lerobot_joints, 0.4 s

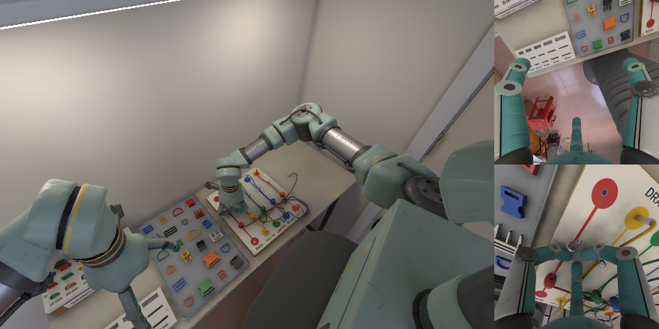R joints 83 34 -110 95 -121 78 -36, 496 -179 785, 0 0 -100, -21 -98 0, 14, tips 0 -15 133, 14 7 133, -13 8 132. L joints 110 42 -93 120 -108 112 -49, 404 172 1071, 0 0 -100, 0 -100 0, 142, tips 0 82 147, 71 -41 147, -71 -41 147. Torso joints 365. Base. Camera 159 149 1537, 43 -54 -73, -78 -62 -1
{"right_j1.pos": 82.6, "right_j2.pos": 33.6, "right_j3.pos": -110.2, "right_j4.pos": 95.0, "right_j5.pos": -121.1, "right_j6.pos": 78.2, "right_j7.pos": -35.7, "right_grip.pos": 10, "right_thumb_x.pos": 0.0, "right_thumb_y.pos": -14.7, "right_thumb_z.pos": 132.5, "right_index_x.pos": 13.5, "right_index_y.pos": 7.3, "right_index_z.pos": 132.8, "right_middle_x.pos": -12.9, "right_middle_y.pos": 7.8, "right_middle_z.pos": 132.2, "left_j1.pos": 110.4, "left_j2.pos": 41.7, "left_j3.pos": -92.7, "left_j4.pos": 119.9, "left_j5.pos": -108.2, "left_j6.pos": 112.1, "left_j7.pos": -48.5, "left_grip.pos": 100, "left_thumb_x.pos": 0.0, "left_thumb_y.pos": 82.0, "left_thumb_z.pos": 146.6, "left_index_x.pos": 71.1, "left_index_y.pos": -41.1, "left_index_z.pos": 146.5, "left_middle_x.pos": -71.1, "left_middle_y.pos": -41.0, "left_middle_z.pos": 146.5, "t1.pos": 365.2, "forward.pos": 0.0, "left.pos": 0.0, "turn_left.pos": 0.0}

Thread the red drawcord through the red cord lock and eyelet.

{"right_j1.pos": 85.0, "right_j2.pos": 32.7, "right_j3.pos": -110.2, "right_j4.pos": 93.6, "right_j5.pos": -118.8, "right_j6.pos": 79.3, "right_j7.pos": -41.4, "right_grip.pos": 10, "right_thumb_x.pos": 0.0, "right_thumb_y.pos": -15.0, "right_thumb_z.pos": 132.7, "right_index_x.pos": 14.0, "right_index_y.pos": 7.4, "right_index_z.pos": 132.5, "right_middle_x.pos": -13.2, "right_middle_y.pos": 7.8, "right_middle_z.pos": 132.5, "left_j1.pos": 110.4, "left_j2.pos": 41.7, "left_j3.pos": -92.7, "left_j4.pos": 120.0, "left_j5.pos": -108.1, "left_j6.pos": 112.2, "left_j7.pos": -48.4, "left_grip.pos": 100, "left_thumb_x.pos": 0.0, "left_thumb_y.pos": 82.0, "left_thumb_z.pos": 146.6, "left_index_x.pos": 71.1, "left_index_y.pos": -41.1, "left_index_z.pos": 146.5, "left_middle_x.pos": -71.1, "left_middle_y.pos": -41.0, "left_middle_z.pos": 146.5, "t1.pos": 365.2, "forward.pos": 0.1, "left.pos": 0.0, "turn_left.pos": 0.0}
